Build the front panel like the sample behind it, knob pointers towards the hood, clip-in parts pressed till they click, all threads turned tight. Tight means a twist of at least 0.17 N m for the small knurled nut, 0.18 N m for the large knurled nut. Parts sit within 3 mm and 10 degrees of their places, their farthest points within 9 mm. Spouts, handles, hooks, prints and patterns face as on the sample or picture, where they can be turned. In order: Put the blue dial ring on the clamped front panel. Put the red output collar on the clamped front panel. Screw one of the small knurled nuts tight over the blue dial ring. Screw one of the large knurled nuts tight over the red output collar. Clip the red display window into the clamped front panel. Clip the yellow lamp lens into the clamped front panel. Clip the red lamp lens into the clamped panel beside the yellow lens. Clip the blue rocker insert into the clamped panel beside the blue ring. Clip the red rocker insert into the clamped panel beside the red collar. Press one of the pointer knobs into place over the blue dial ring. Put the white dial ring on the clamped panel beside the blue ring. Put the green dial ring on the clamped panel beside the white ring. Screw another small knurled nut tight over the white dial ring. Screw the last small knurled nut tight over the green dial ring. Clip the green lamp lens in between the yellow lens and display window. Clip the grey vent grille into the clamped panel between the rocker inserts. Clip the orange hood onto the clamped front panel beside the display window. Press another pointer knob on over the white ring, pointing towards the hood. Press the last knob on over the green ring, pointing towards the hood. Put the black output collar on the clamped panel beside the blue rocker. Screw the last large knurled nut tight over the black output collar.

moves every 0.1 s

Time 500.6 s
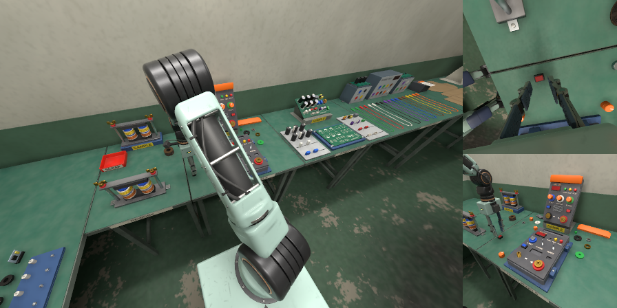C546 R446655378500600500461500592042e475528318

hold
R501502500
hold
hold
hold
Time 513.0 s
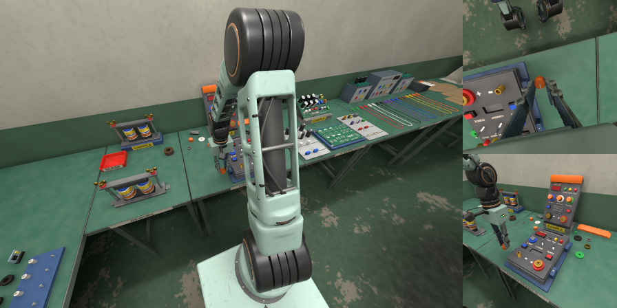C546 R486647375500600500407500464025e507515317

R515473539500497500500
R515476540500498500500
R515480541500498500500
R515483542500497500500
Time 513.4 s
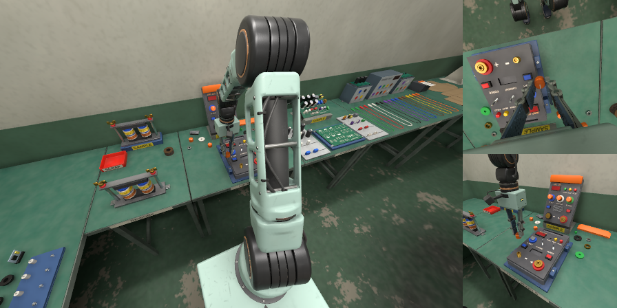C546 R493636392500600500408499460025e511518322

R515492538
R512501530501498500500
R506507517
R502509506
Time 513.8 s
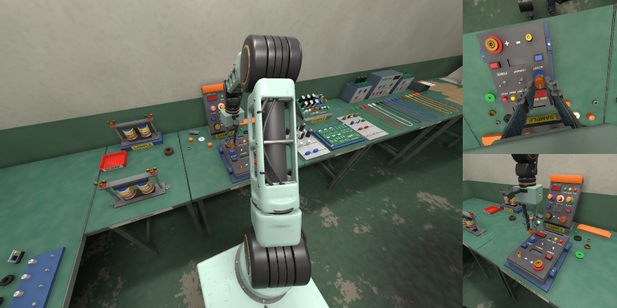C546 R498635405499600499410499457025e513524330

R500506501
hold
hold
hold
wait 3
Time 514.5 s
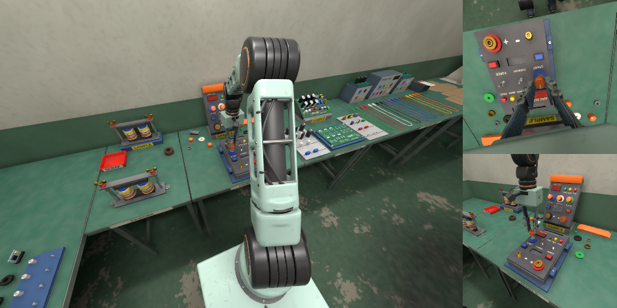C546 R498637405500600500410500457025e513525330

R500503500
R500505500
R501507500
R500507500
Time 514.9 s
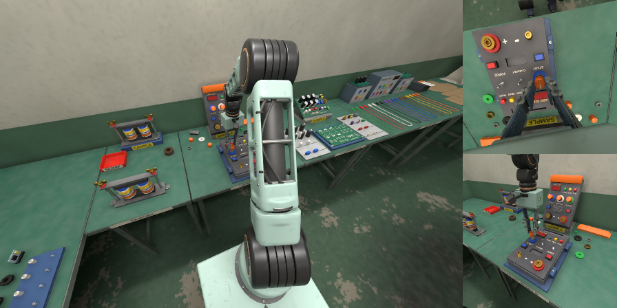C546 R498639405500600500410500457025e513525331

R500508500
R500508500
R500509500
R500510500
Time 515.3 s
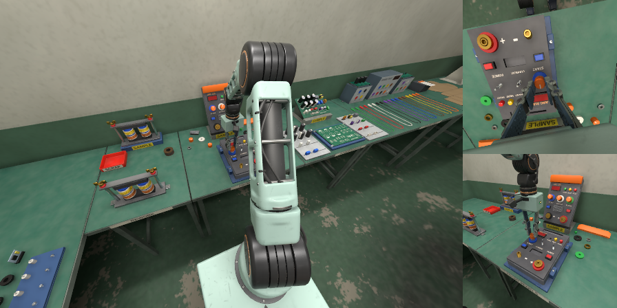C546 R498642406500600500410500457025e513527333

R500512500
R500516500
R500518500
R500519500
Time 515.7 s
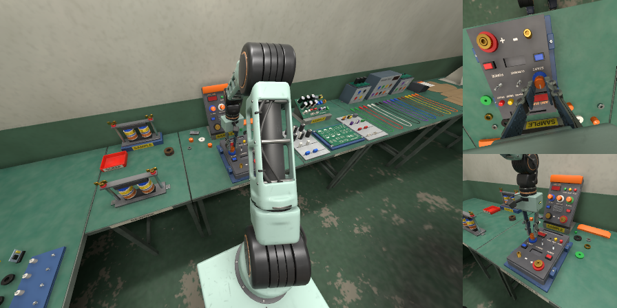C546 R497642407500600501410500457025e512527334

R500520500
hold
R500520500
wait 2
R500512500
R500506500
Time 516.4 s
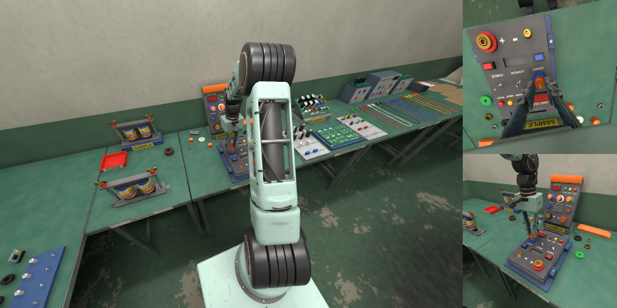C546 R498642406500600501410500457025e513527333

R500502500
R500500500
R500499500
R500498500
hold
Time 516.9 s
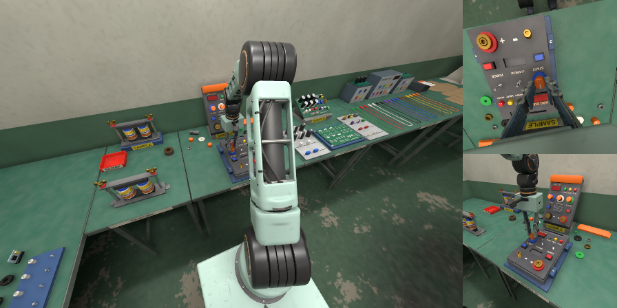C546 R498642405500600500410500457025e513526332

hold
R500498500500500500511
hold
hold
hold
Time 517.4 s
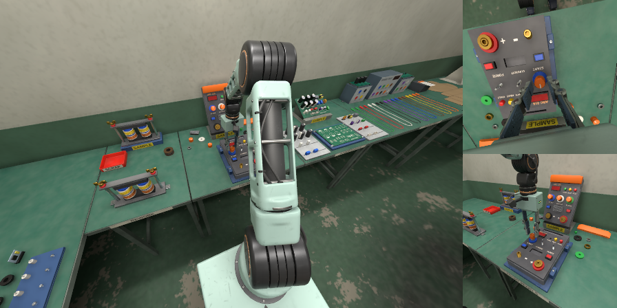C546 R498642405500600501410500457036e513526332

hold
hold
R500494500
R499485498500499500500
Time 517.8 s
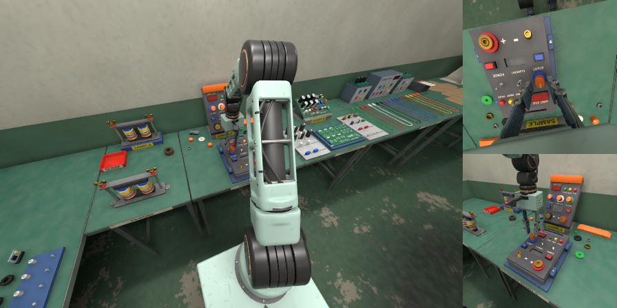C546 R498640405500600500410500457036e513526332

R493475491500495500500
R486469482499491500500
R479470474500489500500
R476477469500489500520
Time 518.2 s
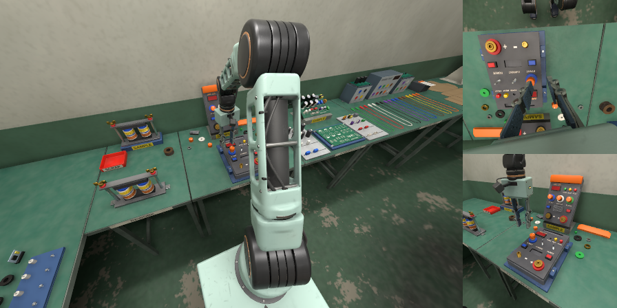C546 R491628396500600501416500445036e512519323

R477485469499490500500
R481492474499492500500
R487499483499494500500
R493503491
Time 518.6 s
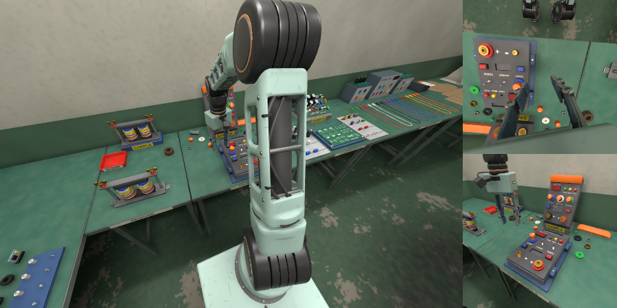C546 R483625387500600500423500436056e510513315

R497504496
R499501499500499500500
hold
hold
hold
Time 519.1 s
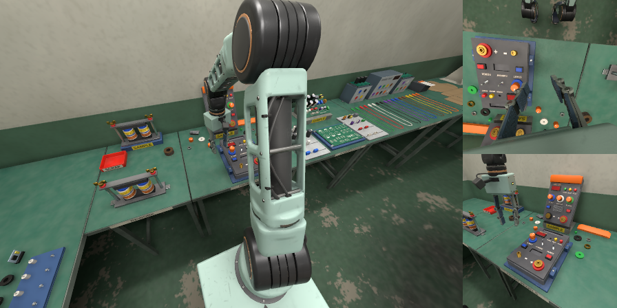C546 R483625386500600500423500436056e510513314

B506496500
B517490500
B529483500
B538477499
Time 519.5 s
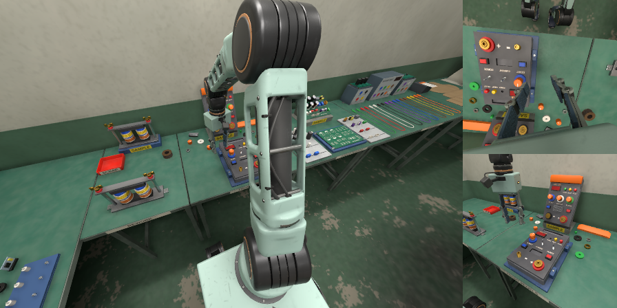C546 R483625386500600500423500436056e510513314

B546473499
B550470499
B551469500
B549470500
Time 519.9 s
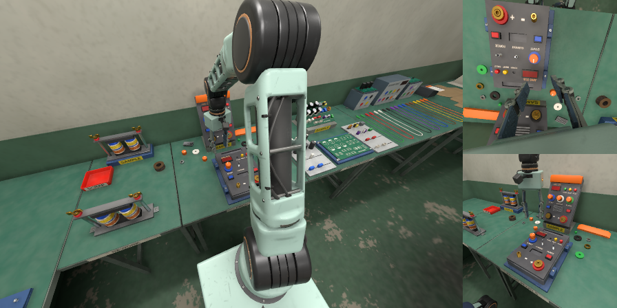C546 R483625386500600500423500436056e510513314

B545473499
B539477499
B529483500
B518490500
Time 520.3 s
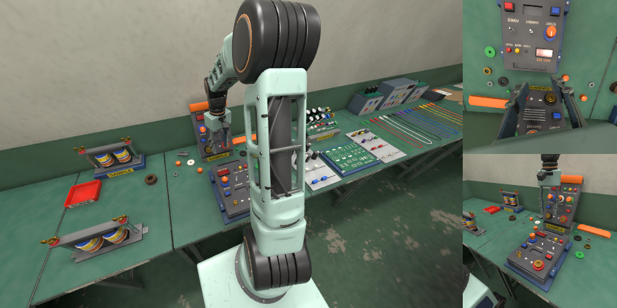C546 R483625386500600500423500436056e510513314

hold
hold
hold
hold
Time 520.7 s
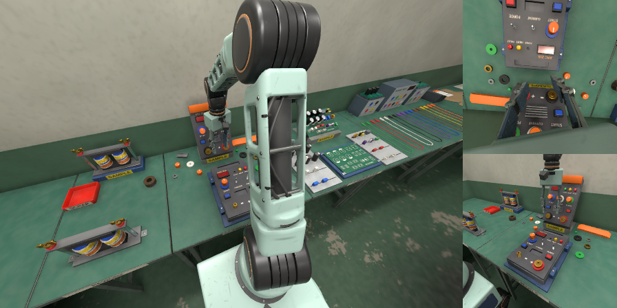C546 R483625386500600500423500436056e510513315

hold
hold
R496495497500499500500
R490491493500497500500
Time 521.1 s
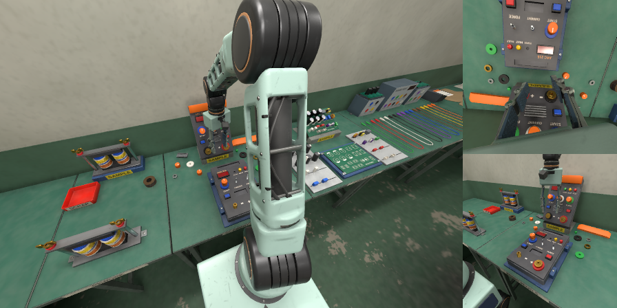C546 R482624385500600500424500435056e510513314

R476495489500494500500
R463503487500492500500
R455511489500490500500
R454517492500490500500
